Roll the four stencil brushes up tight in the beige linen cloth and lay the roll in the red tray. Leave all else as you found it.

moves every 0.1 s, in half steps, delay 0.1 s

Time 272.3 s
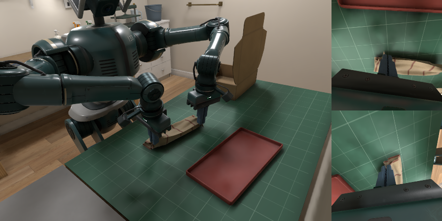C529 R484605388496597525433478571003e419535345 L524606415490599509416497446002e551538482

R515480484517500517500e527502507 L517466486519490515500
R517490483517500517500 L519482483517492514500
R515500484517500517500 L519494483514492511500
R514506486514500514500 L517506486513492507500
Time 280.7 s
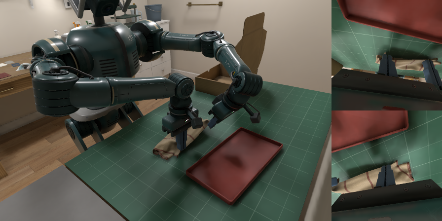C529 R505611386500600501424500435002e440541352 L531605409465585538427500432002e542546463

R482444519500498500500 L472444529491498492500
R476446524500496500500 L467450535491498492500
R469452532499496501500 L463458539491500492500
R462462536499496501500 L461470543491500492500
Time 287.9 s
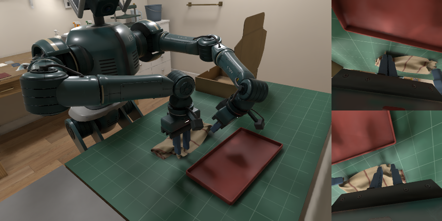C529 R504607376500600501420501440024e435540350 L533610407462584540427499432002e538550457

hold
R500502500
hold
hold
R494508503
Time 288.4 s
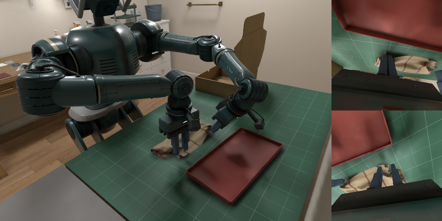C529 R503606376500600501418501442024e434540350 L533610407462584540427499432002e538550457

R483524509
R482536510
R489540506
R499536501500502500500
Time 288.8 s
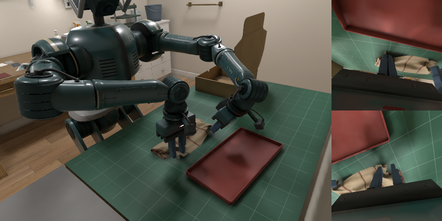C529 R501612377500600501418500442024e433542349 L533610407462584540427499432002e538550457

R500528500
R500520500
R500516500
R500512500499500501494
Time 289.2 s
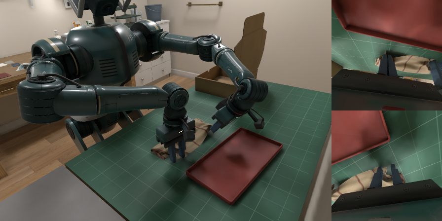C529 R501615377501600501418501443024e434544349 L533610407462584540427499432002e538550457

R500510500
R500508500500500503490
R499506499
R497506500500500503496
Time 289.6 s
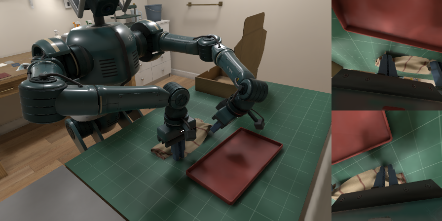C529 R502615378501600501418501443010e434544349 L533610407462584540427499432002e538550457

hold
R499506499
R500506500
hold
R497506500499500501500
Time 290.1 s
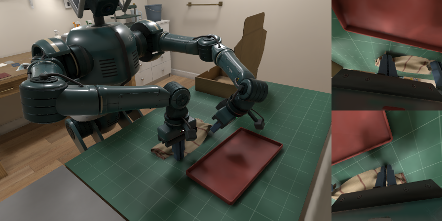C529 R502615378501600501418501443005e435544349 L533610407462584540427499432002e538550457

hold
hold
R496500496501498504500
R493494493503498506500
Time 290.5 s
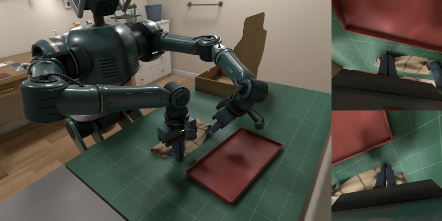C529 R502615378501600500418501443005e435544349 L533610407462584540427499432002e538550457

R491490489504498507500
R493490485506496506500
R494492483504496504495
R494494483504496504500
